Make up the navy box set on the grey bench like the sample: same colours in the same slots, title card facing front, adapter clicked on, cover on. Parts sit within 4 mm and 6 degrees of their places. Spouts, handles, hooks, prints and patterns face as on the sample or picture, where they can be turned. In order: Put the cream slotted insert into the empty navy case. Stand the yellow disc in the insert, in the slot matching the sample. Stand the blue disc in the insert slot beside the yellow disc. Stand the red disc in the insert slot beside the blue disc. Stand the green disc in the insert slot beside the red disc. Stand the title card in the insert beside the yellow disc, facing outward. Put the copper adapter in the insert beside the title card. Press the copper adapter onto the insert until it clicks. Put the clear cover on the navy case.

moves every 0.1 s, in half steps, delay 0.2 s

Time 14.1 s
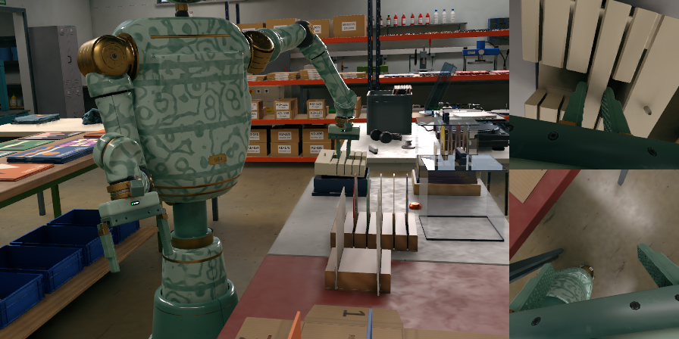C512 R442604516519596478426499433110e424581593 L578607765496600507403494524022e541492749

L498502500
L500506500
L500508500
L500508498499500502500
L501508496
L503506495
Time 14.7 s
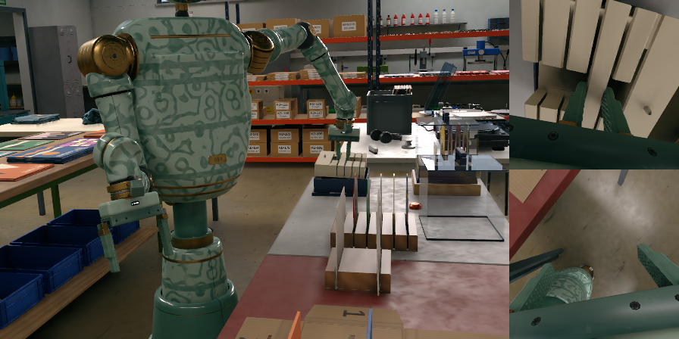C512 R442604516519596478426499433110e424581593 L578609765495600507403494524022e542494748

L505504495
L503504495500500498500
L501504496498500499500
L500504498498500499500
L500504500498500499500
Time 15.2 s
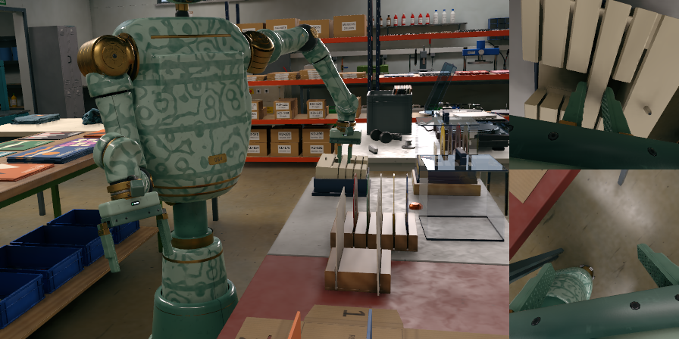C512 R442604516519596478426499433110e424581593 L579611764495600506403494524022e543495748

L498506500497500497500
L498504500495500497500
L498504500
L498506500498500499500
L498506500498500499500
